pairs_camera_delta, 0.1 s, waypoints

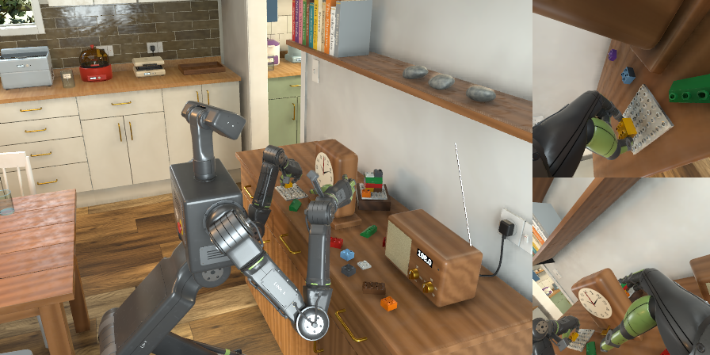R 202 23 1536, -21 -12 97, 92 -36 15, 96, tips 15 -12 123, 21 106 124, 4 106 125, -13 107 122, -28 104 102. L 90 21 1978, -20 56 80, -92 17 -35, 16, tips 15 -24 124, 15 -65 126, 7 -45 63, -10 -43 56, -22 -42 51. Base. Camera 888, -2 -91 -41

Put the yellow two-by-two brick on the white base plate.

R: position x=+0 y=+0 z=+0 | L: position x=+2 y=+6 z=+6 rotation rx=-0.8 ry=+0.9 rz=+0.2 grip=-15 thumb thumb_x=+2 thumb_y=-15 thumb_z=-4 index index_x=+2 index_y=+15 index_z=-5 middle middle_x=+0 middle_y=+0 middle_z=+0 ring ring_x=+0 ring_y=+0 ring_z=-1 little little_x=+1 little_y=+1 little_z=+0 | base forward=+0 left=+0 turn_left=+0.0
